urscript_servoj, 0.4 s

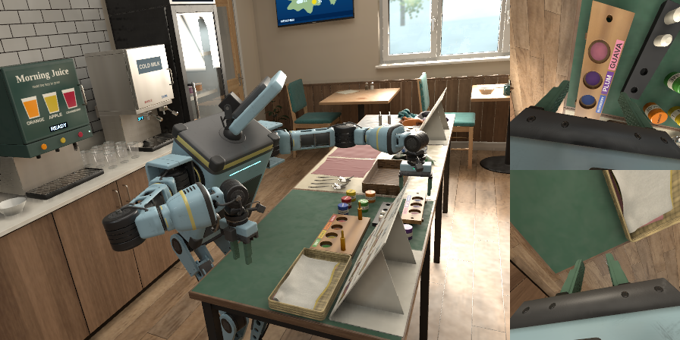R joints 121 66 -83 128 96 -97 -28, 400 -286 134, -1 -1 -100, 100 1 -1, 41. L joints 117 51 -86 57 88 -91 -68, 611 490 87, -1 0 -100, -96 -28 1, 91. Torso joints 368. Base. Camera 1185 -989 769, -66 67 -33, 74 66 -12
servoj([2.1190, 1.1450, -1.4535, 2.2346, 1.6713, -1.6845, -0.4837]) # right
rq_move(161) # right
servoj([2.0477, 0.8899, -1.4978, 0.9954, 1.5275, -1.5960, -1.1869]) # left
rq_move(44) # left
set_torso([0.368])
set_base([0.000, 0.000, 0.0000])

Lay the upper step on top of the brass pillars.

servoj([2.1127, 1.1454, -1.4581, 2.2346, 1.6653, -1.6793, -0.4848]) # right
servoj([1.9770, 0.8910, -1.5118, 0.9961, 1.5281, -1.5166, -1.1859]) # left
set_torso([0.370])
